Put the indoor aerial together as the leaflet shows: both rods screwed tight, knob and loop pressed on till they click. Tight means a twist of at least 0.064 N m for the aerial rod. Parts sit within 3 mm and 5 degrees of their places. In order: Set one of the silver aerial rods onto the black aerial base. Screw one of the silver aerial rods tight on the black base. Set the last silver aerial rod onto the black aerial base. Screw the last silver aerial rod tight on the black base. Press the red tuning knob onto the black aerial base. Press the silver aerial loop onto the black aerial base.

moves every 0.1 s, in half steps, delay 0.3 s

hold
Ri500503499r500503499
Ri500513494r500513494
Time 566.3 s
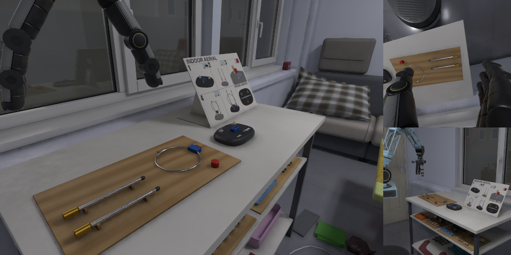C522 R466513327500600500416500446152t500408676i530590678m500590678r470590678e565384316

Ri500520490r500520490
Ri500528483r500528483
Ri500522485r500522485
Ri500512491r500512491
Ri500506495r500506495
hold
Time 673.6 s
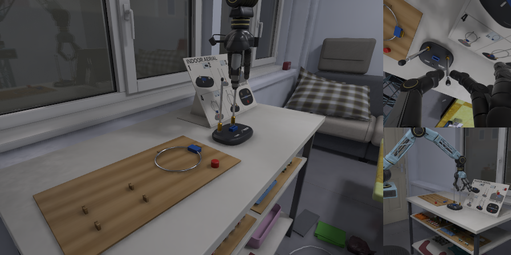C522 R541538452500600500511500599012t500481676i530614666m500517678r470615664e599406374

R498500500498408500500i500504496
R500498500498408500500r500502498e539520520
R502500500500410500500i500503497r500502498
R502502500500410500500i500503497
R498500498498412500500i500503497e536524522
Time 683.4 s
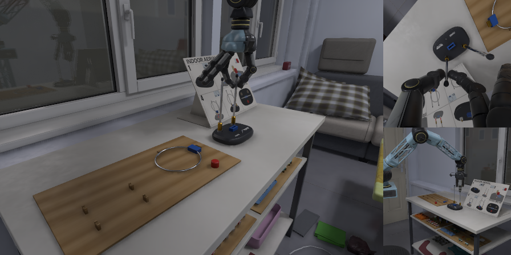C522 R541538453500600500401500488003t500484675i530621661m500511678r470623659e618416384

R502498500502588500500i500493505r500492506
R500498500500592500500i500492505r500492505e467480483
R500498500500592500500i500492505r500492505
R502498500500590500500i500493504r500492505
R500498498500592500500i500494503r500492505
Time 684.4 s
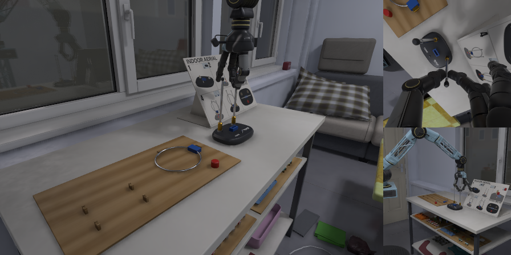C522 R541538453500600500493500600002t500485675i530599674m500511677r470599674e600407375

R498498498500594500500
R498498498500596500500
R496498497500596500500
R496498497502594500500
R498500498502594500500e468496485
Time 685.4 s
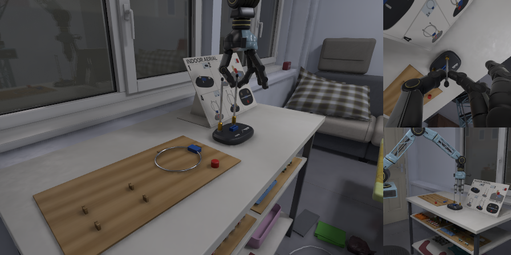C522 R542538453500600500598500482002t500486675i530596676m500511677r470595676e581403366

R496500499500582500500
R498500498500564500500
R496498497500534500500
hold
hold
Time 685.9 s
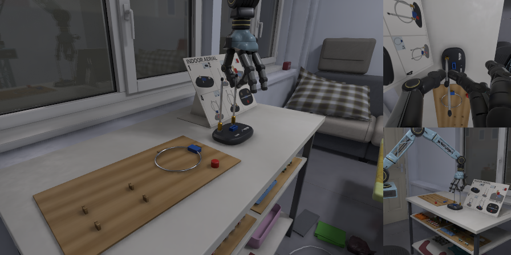C522 R542538453500600500556500417002t500485675i530596676m500511677r470595676e572403363

R500502500495496505500t500510496i500499501m500483492
R502506500488494510500t500505498i500499500m500492497
R504520501475492522500t500499500i500500499m500500501e529530551
R504534503465488532500i500501500m500501500e536552575
R505544505460486537500i500501500e535572589
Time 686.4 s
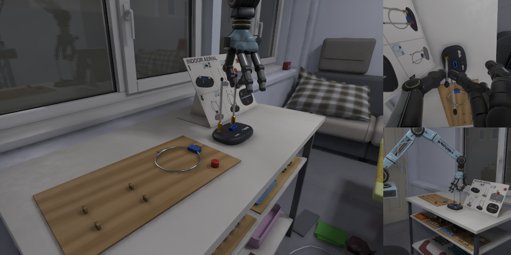C522 R541538453497600498553499416002t500485675i530596676m500511677r470595676e572404363

R507548507458484536500t500500499m500501500e540590598
R505552505463486533500t500498500m500502500e542596594
R505562505470488529500t500494500i500505497m500507500r500505497
R505568503480492520500t500490501i500516491m500510500r500517491
R504574501490496510500t500492500i500517490r500520488
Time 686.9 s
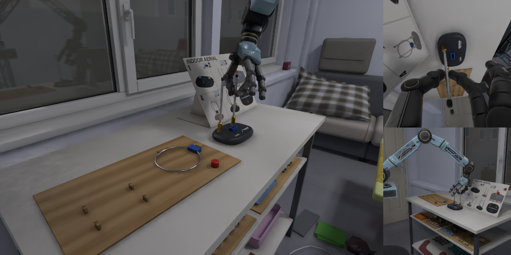C522 R542549454471588461566489425006t500483675i530596676m500513678r470595676e583424387

R500570498t500496500i500516490r500516490
R500562498i500513491r500513490
R500546500t500501500i500511492r500510492
R500530500i500507494r500507494
R500514500
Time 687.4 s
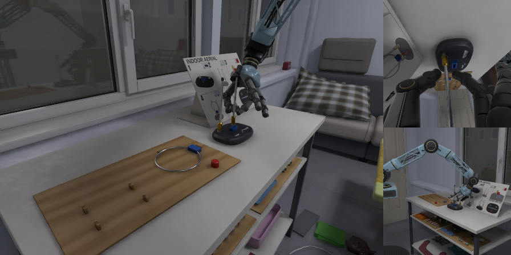C522 R542567454465580452570488429024t500475676i530617663m500522678r470617663e585440398

Ri500501498r500502498
Ri500503497
Ri500503497
Ri500503497
hold
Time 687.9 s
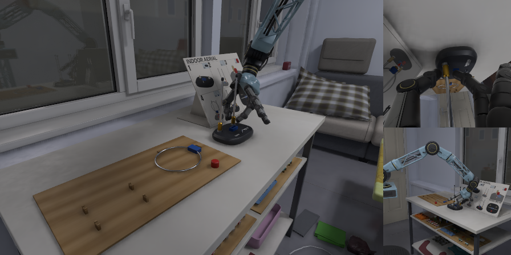C522 R542571454465581452569488429024t500476675i530619662m500522678r470624657e585442399

Ri500503497
Ri500503497
Ri500507494m500499500
R502502502t500503500m500496500
R501504504t500504500m500495500
R501504504t500504500m500495500
Rt500504500m500495500
Rt500504500m500495500
Rt500499500m500499500
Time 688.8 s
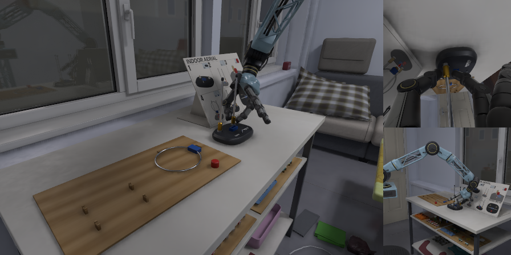C522 R542572454465581452569488429017t500478675i530623658m500519678r470624657e585443400

R500498500500504500500t500508497i500499500m500486494r500498502
R500498500500508500500t500520491i500496503m500468483r500495505
R502500498500516500500t500531484i500493506m500454470r500493506
R502498498500526500500t500531483i500493505m500454469r500492506
R502498498500534500500t500531483i500495504m500454469r500492506
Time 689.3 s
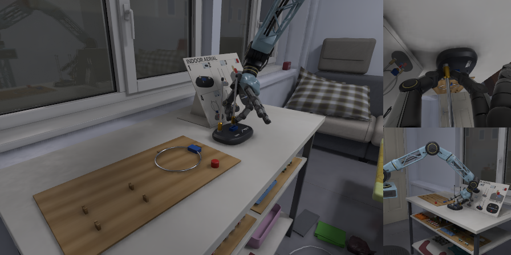C522 R542572454464581453567488427010t500481675i530620661m500515678r470623658e586443399

R502498498500540500500i500495504r500492506
R505498497500544500500i500493504r500492505
R505498497500544500500t500530484i500496502r500492505
R503498496500540500500i500496502r500492505
R503498496500536500500i500493504r500492505
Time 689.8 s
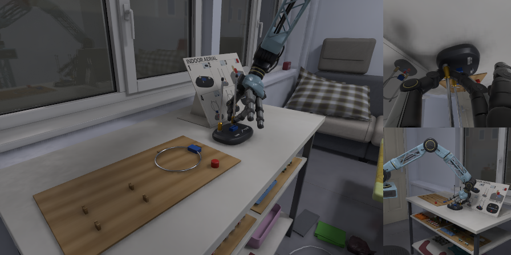C522 R543572454452581465544488411008t500483674i530611668m500514677r470612667e589437397

R502498498500528500500i500492504r500492504
R502498498500518500500
R500498500500510500500i500495502m500454470
Ri500495502r500496501
hold
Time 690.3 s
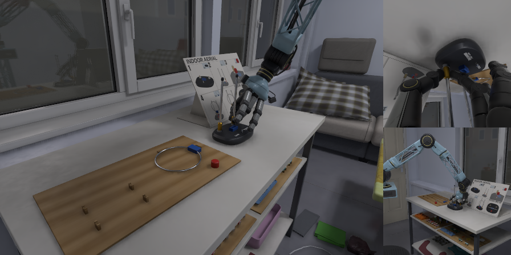C522 R543572454443580482513488402008t500482675i530599674m500514677r470598675e593428392

hold
Rt500521490m500468483
Rt500505498i500501500m500492497r500501500
Rt500499500m500499500r500502500
Rm500500499
Rt500499500m500500499
hold
Rt500497500m500502500
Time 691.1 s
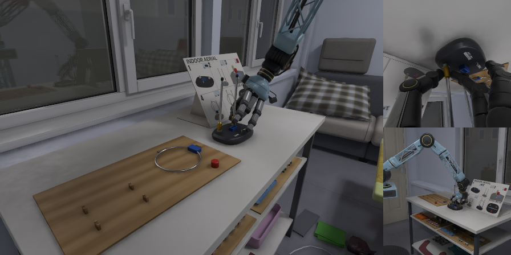C522 R543572454443580483512488401013t500480675i530596676m500517678r470596676e593428392

Rt500496500m500502500
Rm500502500
R502498500t500499500i500505497m500502500r500505497
R506494501t500496500i500516491m500506500r500516491
R512490502t500492501i500519488m500509501r500520488
R524480503502496498500t500488501i500516490m500512501r500516490
R536468501504490499500t500491500i500513490r500513490
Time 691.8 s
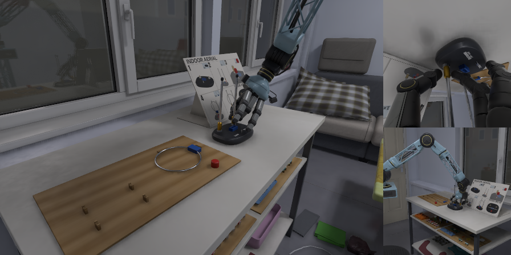C522 R543572454443580483511488401020t500477675i530599674m500520677r470599674e593427392

R549454491511480496500t500495500i500510492r500509493
R555446478518468493500r500507494
R553440462522454490500i500504497e514438452
R545442450525444489500
R525452436525440489500r500502498
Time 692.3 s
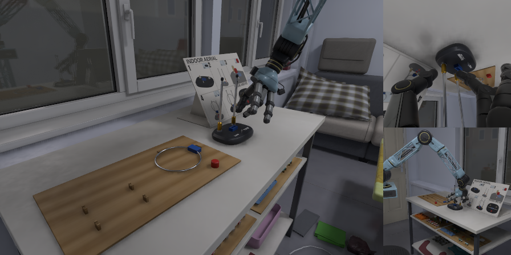C522 R553563453447583483522494403043t500466676i530622659m500532678r470623659e596422388

R499464424523438488500r500503497
R474476415521436488500
R459486408519434487500
R452492405517434487500r500504496
R447494406513434488500
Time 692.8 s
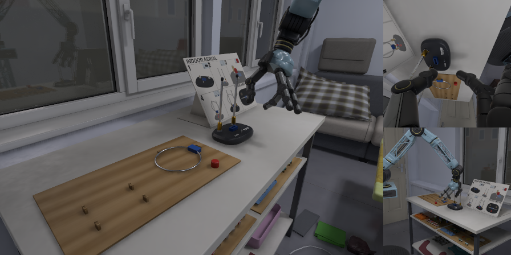C522 R559551437465591480569511428043t500466676i530625657m500532678r470622659e597405373

R442500411508432489500
R437510416506432489500e455490471
R429518425504434489500e449502482
R422524433502434490500
R417530436498434489500
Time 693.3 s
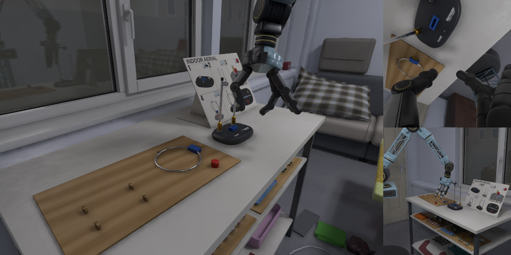C522 R545550410490597478599508491043t500466676i530625657m500532678r470622659e584395357

R418534439496434491500
R424536442493438493500
R433536450493446493500
R448534463493460493500
R466534475495474497500
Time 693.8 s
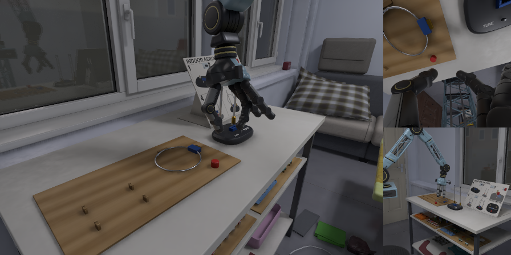C522 R524558392513596477586501551043t500466676i530625657m500532678r470622659e566402356

R486526489498488500500
R496516497
hold
hold
hold
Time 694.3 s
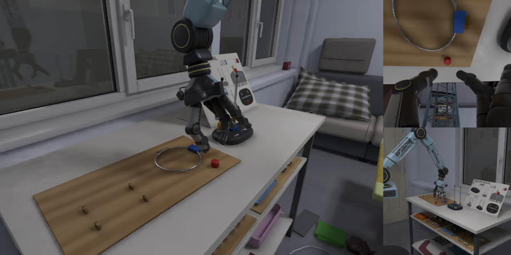C522 R516566387521595478573500568043t500466676i530625657m500532678r470622659e556408358

hold
hold
R502506498t500503500m500496500r500503497e504504509
R502514498t500504499m500494498r500502498
R504524499t500514496i500497502m500478493r500499500
R505530497t500502500i500500499m500498500r500503497
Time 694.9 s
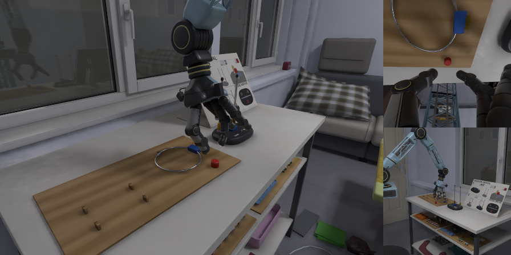C522 R516566387521595478573500568043t500466676i530625657m500532678r470622659e556408358

R505534497t500505499i500499500m500494499r500504497
R504534499t500496502i500502498m500509503r500508493
R502528500i500502499m500506502r500505496
R502522500t500497501
R500516500
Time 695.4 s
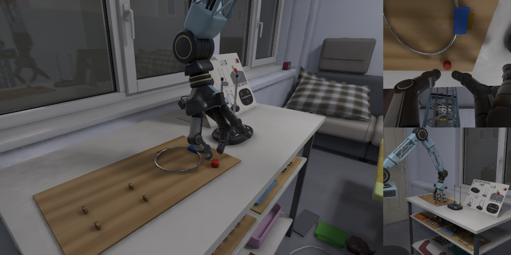C522 R517574386521595477573500568025t500473674i530623658m500521676r470621660e554413363

R500510500
hold
hold
hold
hold
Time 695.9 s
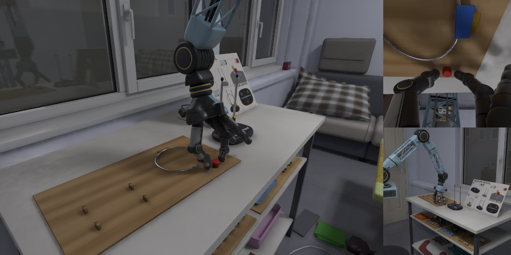C522 R517579386521595478573500568034t500470676i530625657m500527678r470625657e552415364

hold
Rt500503500m500497500
Rt500504500m500495500
Rt500504500m500495500
Rt500504500m500495500
Rt500504500m500495500
Rt500504500m500495500
Rt500504500m500495500
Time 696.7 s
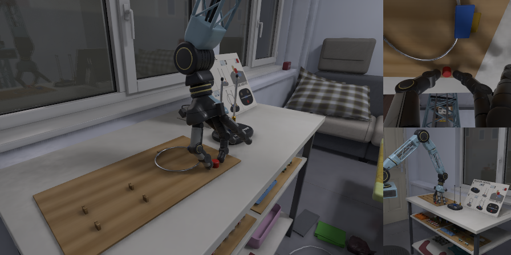C522 R517579386521595478573500568026t500474676i530625657m500523678r470625657e552415364

Rt500501500m500496499
Rt500506498i500497503m500489496r500496503
Rt500511496i500493506m500482492r500493506
Rt500513495i500491507m500480491r500493506
Rt500514495i500492506m500480492r500492506
Ri500492506r500492506
Ri500492505r500492506
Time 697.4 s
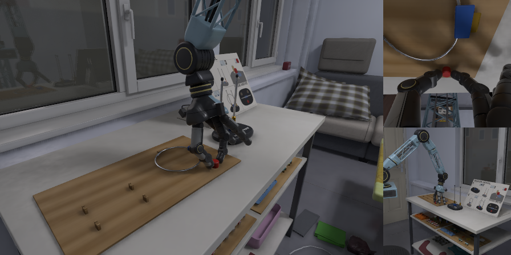C522 R517579386521595478573500568017t500477676i530622659m500518678r470621660e552415364

R500496500i500492505r500492505
R500488500i500492505r500492505
R500476500500498500500i500492505r500493504
R502464502500494502500i500492505r500493504
R503456505499484506500i500493504r500494503
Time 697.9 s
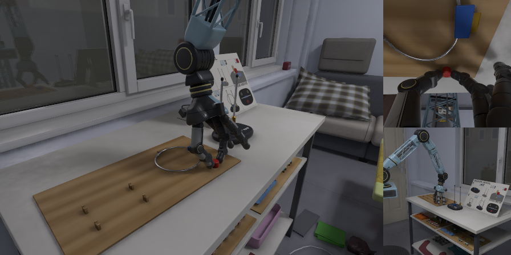C522 R517578386521595478573500568016t500478675i530608669m500518678r470608670e552414364

R505452505498472510500
R507454507497458514500r500496502
R509462514496446518500e555472501
R514472521496440520500i500499500r500497501e557480509
R517480528498438520500e555484511
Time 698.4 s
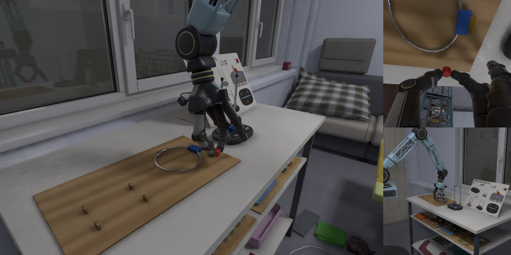C522 R518569387519596480564503577016t500478675i530598675m500518678r470599674e558408360

R521488529500438518500e552488515
R524492531501438516500i500498501r500499500e552492516
R524494535501438516500e552496516
R524496535503438515500e552498516
R524496535505438513500
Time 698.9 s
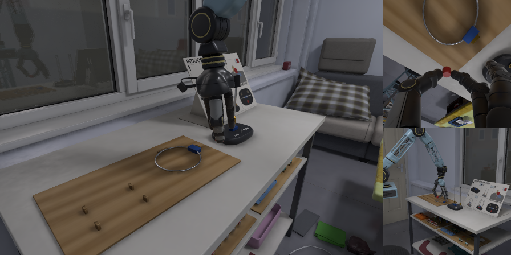C522 R521561393512598487512511599016t500478675i530597676m500518678r470596676e573402362

R524496535505438513500
R524496535506436511500
R525496536508436512500
R524496535510438510500
R524498535511438508500
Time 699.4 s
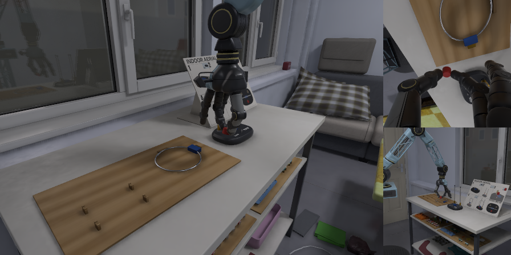C522 R528560404502600496447505585016t500478675i530595676m500518678r470595676e589402367

R524502535511436508500e557510520
R524504535513436507500e559512522
R525506536513438505500e551512518
R522508533513438505500
R522508535516438503500
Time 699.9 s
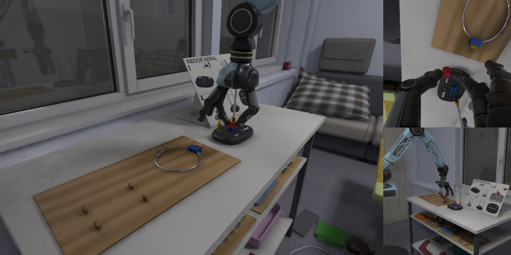C522 R534560413495600503410494544016t500478675i530595677m500518678r470595676e601403370

R525508536518438504500
R524508533518438502500
R524508535520438500500
R522510535520440500500
R522512533518442500500e548522516
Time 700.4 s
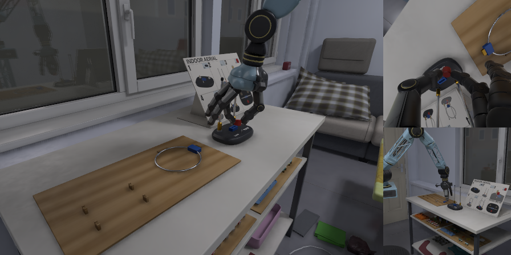C522 R540561423486598512402488484016t500478675i530595677m500518678r470595676e615406375

R521516529516452499500e540522516
R514518521515464499500e522516513
R508518512511478498500e506512509
R503514505504490499500e497506505
R502508500e493502503
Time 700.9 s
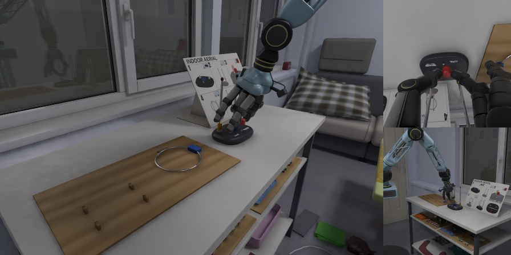C522 R546565432478596519425496434016t500478675i530595677m500518678r470595676e627412379

Re496498501
R500500500
R500500500502500500500
hold
hold
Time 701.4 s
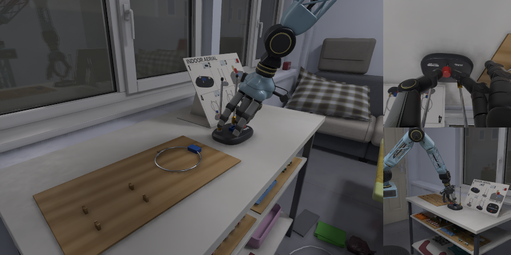C522 R547568434477595520433499426016t500478675i530595677m500518678r470595676e627414381

hold
hold
hold
R500504500498500500500t500516494m500476489
R500506498m500475489
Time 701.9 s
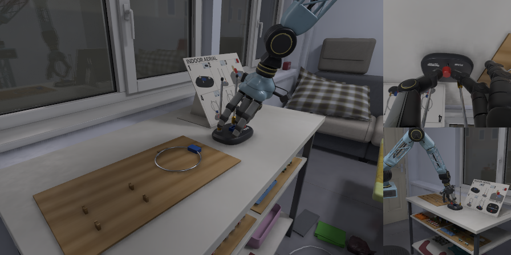C522 R547568434476595521433500426016t500478675i530595677m500518678r470595676e626413380

R500510498496500501500
R498512498
R500514500498500502500
R498514500
R500512500
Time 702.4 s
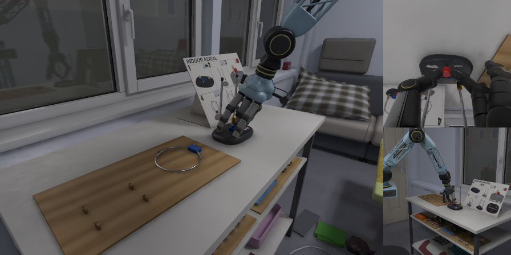C522 R547570433476595519433498426016t500478675i530595677m500518678r470595676e628416382

R500508500
hold
hold
R500502500t500520491i500501499m500469485r500501500
R500506500t500530485i500502499m500456473r500502499
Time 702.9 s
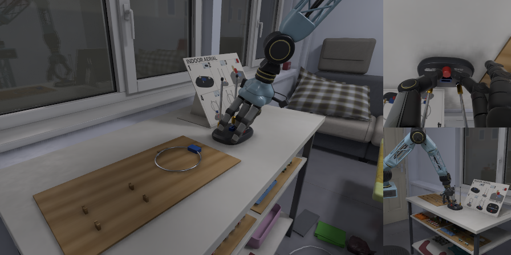C522 R546573433476595518433497426016t500478675i530595677m500518678r470595676e627417384

R500510500t500532483i500501499m500453470r500501500
R500512500r500499500
R500516500t500531484i500499500
R500516500m500452470
R500516498
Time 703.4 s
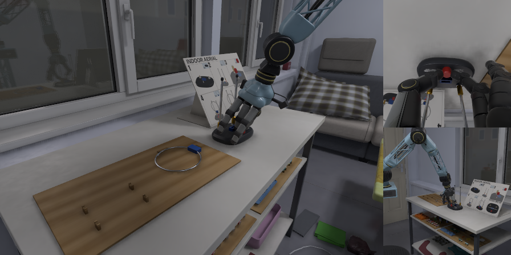C522 R546573433476595519433497426015t500480674i530596676m500517677r470596675e626417384

hold
hold
R500510498
R500504498
R500500498
R500496498
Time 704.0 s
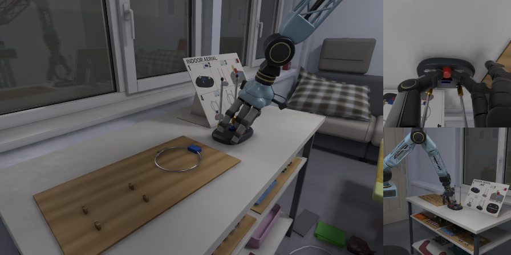C522 R546574433475595519433498426014t500480674i530595676m500518677r470595676e626417384

R500494498
hold
R500496500
hold
hold
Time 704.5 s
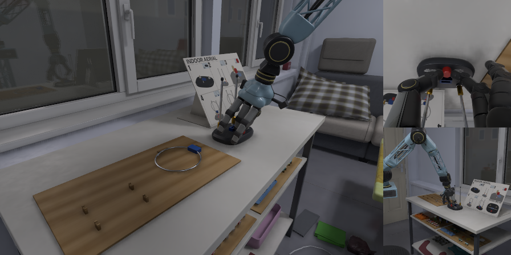C522 R546573433476595518433497426015t500480674i530595676m500518678r470595676e626417384

R500498500500502500500t500516494m500473488
Rt500499500m500499500
Rm500501500
hold
R500494500t500500499
R500486498500498500500t500499499i500502499m500500499r500502499
R498476491503494496500t500495500i500504498m500504500r500504498e509488487
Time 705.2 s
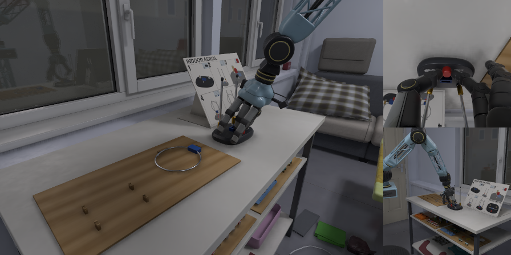C522 R546573433476595518432497426019t500477675i530595676m500520678r470595676e626417384

R491470482505488493500t500490501i500515492m500510500r500516492e492476478
R482470466509476484500t500487501i500517491m500513500r500520489e463464472
R475476450513466476500t500486501i500516490m500513500r500516490
R467486438516456469500t500487501i500514490m500512500r500514490
R463494429516450462500t500492500i500512491r500510492
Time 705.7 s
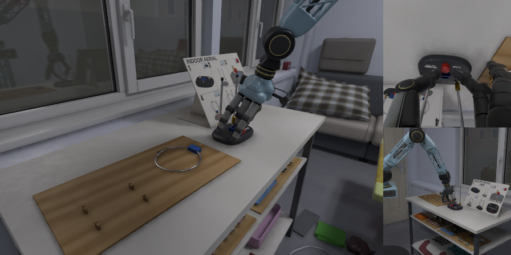C522 R545568431478596520438502422031t500472675i530604671m500526678r470605671e624412379

R460496427514448460500t500496500m500504500r500507494
R459496431512450460500t500499500r500503497e417494487
R453496442508450459500i500501499r500502498e420508500
R442498456507450456500e415520507
R430498474503450456500e409534516
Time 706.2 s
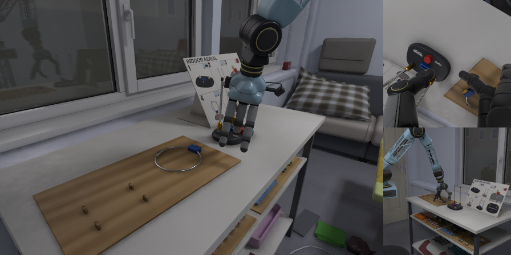C522 R537565413498596528482527406058t500458676i530624658m500539678r470623658e601405373

R421498488501450453500i500502498e406544522
R417498498497452453500e404554524
R416500500495454454500
R422504501495458456500
R430508502494462460500
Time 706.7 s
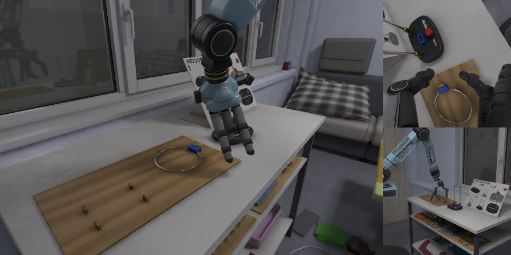C522 R522563405518592536534528410058t500458676i530623659m500539678r470624657e582411376

R447516502496472471500
R467520502498482481500
R485518501
R496514501500498498500
R500508498
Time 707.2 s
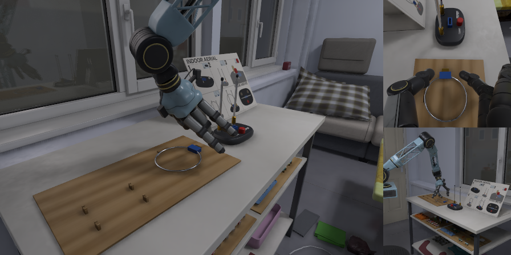C522 R502565405538583541572502431058t500458676i530623659m500539678r470624657e557428379

hold
R500500500
hold
hold
hold
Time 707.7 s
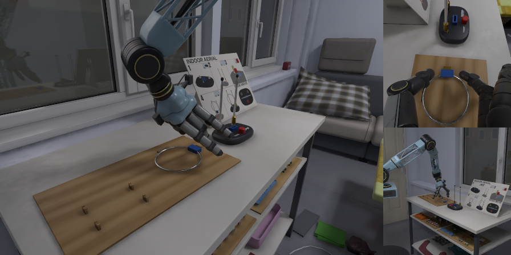C522 R501568406539582542574500432058t500458676i530623659m500539678r470624657e555429379

R502504500t500503500i500502498m500497500
R504510503t500505500m500495500
R507520505e502516513
R509528508t500508499i500501499m500487498r500498502
R509530508t500501500i500503497m500499500r500501500
R505528505i500504496
R504526503t500499501
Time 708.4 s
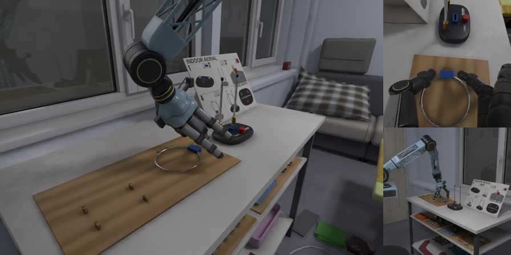C522 R502571406539582542573500432049t500462676i530622660m500535678r470624657e556431381

R504522501
R502514500
R500508500
hold
hold
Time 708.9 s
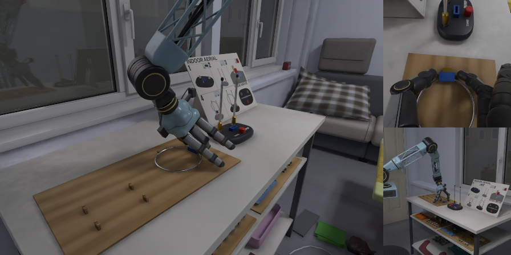C522 R503578407539582542573500432047t500464676i530622660m500534678r470623658e554436383

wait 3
R500504498t500504500i500503497m500497500
R500506498t500506500m500495500
hold
Rt500506499m500495500
Rt500506499m500495500
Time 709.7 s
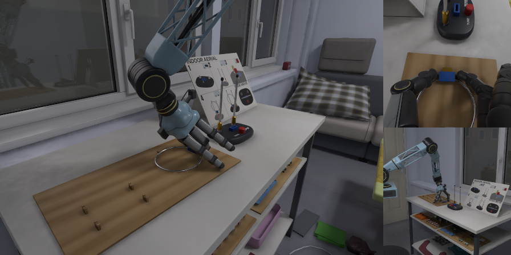C522 R503579407539582542573500432045t500464676i530621660m500533678r470623659e553436383

Rt500506499m500495500
Rt500503499m500497499
Rt500508498i500501499m500489497r500499501
Rt500513496i500497502m500482494r500495504
Rt500515496i500494505m500480493r500491507
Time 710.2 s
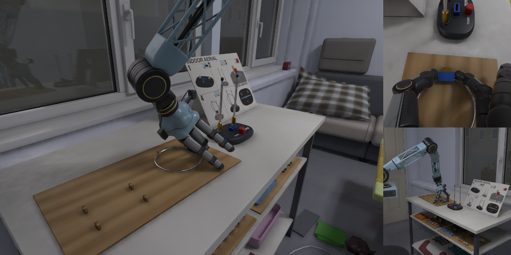C522 R503579407538582543573501432037t500468676i530621661m500528678r470623659e553436383

Rt500515496i500493505r500491507
R502498500i500495503r500492506
R502488500500500500500i500496503r500492506
R506474499501500504500i500493504m500480493r500492506
R513460496500502510500t500512497i500493504m500483495r500492505e538462495
R528452491494508519500t500508498i500496502m500490497r500493505e574444498
